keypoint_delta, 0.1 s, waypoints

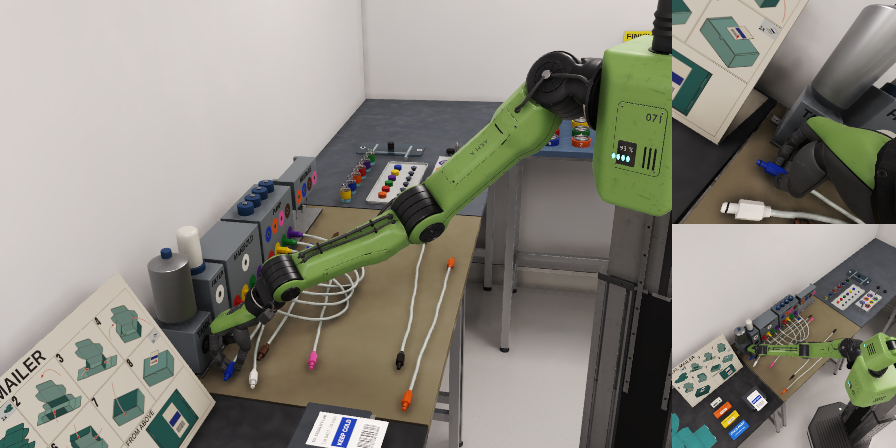R -254 843 1152, -7 100 -5, -96 -5 27, 8, tips 14 35 124, 24 58 125, 7 56 125, -10 42 58. Base. Camera 1720, -3 43 90, 100 6 0

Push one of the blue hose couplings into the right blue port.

R509457484492500502506501498t504525490i497487495m499489494r500501499 B500500500
